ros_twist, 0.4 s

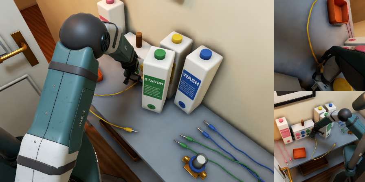R 404 484 32, 58 -18 -80, -43 76 -48, 8, tips 18 31 106, 18 64 107, 6 43 74. Base. Camera 234 -94 760, 16 58 -80, 96 -27 -1

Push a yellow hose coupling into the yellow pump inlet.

twist: {linear: {x: -0.007, y: -0.005, z: 0.000}, angular: {x: 0.03, y: 0.01, z: -0.06}}
gripper: {position: 0.001}
thumb: {thumb_x: -0.001, thumb_y: 0.008, thumb_z: -0.001}
index: {index_x: 0.002, index_y: -0.014, index_z: -0.001}
middle: {middle_x: 0.000, middle_y: 0.000, middle_z: 0.000}
cmd_vel: {linear: {x: 0.000, y: 0.000}, angular: {z: 0.000}}
